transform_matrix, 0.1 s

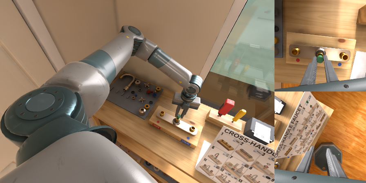R 463 -277 407, 0 0 -100, -82 -58 -1, 40. L 567 184 149, 0 0 -100, 49 -87 1, 21. Base. Head 47 48. Camera 110 57 815, 45 49 -75, 73 -68 0
right matrix: 0.576 -0.817 0.005 0.463 -0.817 -0.576 0.002 -0.277 0.001 -0.005 -1.000 0.407; gripper: 0.040
left matrix: 0.872 0.489 0.004 0.567 0.489 -0.872 -0.004 0.184 0.001 0.005 -1.000 0.149; gripper: 0.021
base: 0.000 0.000 0.000
head: 0.825 0.840

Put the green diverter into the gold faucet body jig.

right matrix: 0.576 -0.817 0.005 0.463 -0.817 -0.576 0.001 -0.277 0.002 -0.005 -1.000 0.407
left matrix: 0.870 0.493 0.000 0.567 0.493 -0.870 -0.001 0.183 -0.001 0.001 -1.000 0.147; gripper: 0.012
